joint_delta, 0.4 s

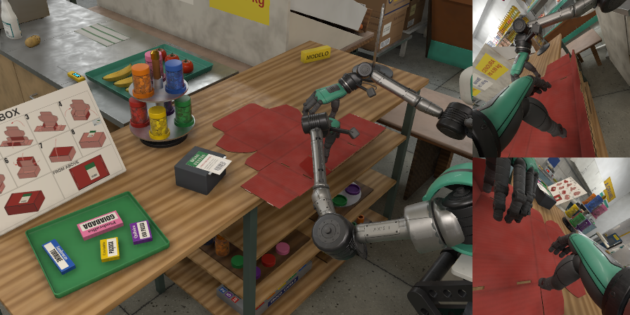R joints 66 28 -32 68 78 -70 -45, 672 -146 947, 19 19 -96, 47 85 26, 63, tips 15 4 125, 21 82 125, 4 84 125, -12 83 122, -27 81 109. L joints 64 26 -45 94 77 -69 -23, 542 -26 959, 7 -23 -97, -30 92 -24, 96, tips 15 10 124, 21 -103 125, 4 -104 125, -12 -104 122, -27 -101 104. Torso joints 217. Base. Camera -114 1103 1820, 56 -60 -58, -73 -68 -1

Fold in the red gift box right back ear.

R447536608442635567313475t501521499i500488499m500490499r500496500l500499500 L485497477488495531483499t500500501i500500500m500500500r500499500l500498499
